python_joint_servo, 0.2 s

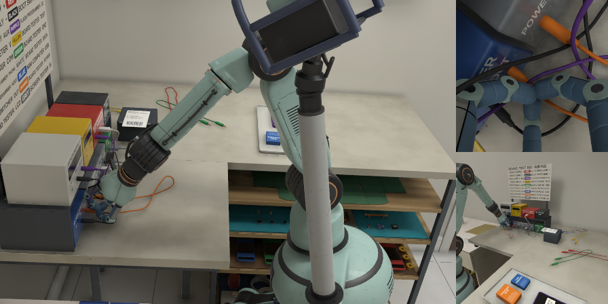R joints -32 7 118 -64 24 -116, 475 218 879, 58 4 -81, -75 -35 -56, 0, tips 0 -4 131, 8 6 135, -8 5 136. Torso joints 114. Base. Camera -117 1117 1683, 24 -83 -51, -95 -31 6
arm.servo_j([-0.564, 0.129, 2.059, -1.125, 0.414, -2.018])
arm.gripper.move(0.000)
arm.move_thumb(0.000, -0.004, 0.131)
arm.move_index(0.008, 0.006, 0.135)
arm.move_middle(-0.008, 0.005, 0.136)
torso.move(0.114)
base.move(0.000, 0.000, 0.000)

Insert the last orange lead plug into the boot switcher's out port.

arm.servo_j([-0.563, 0.133, 2.060, -1.134, 0.408, -2.008])
arm.move_thumb(0.000, -0.014, 0.132)
arm.move_index(0.010, 0.005, 0.129)
arm.move_middle(-0.010, 0.006, 0.129)
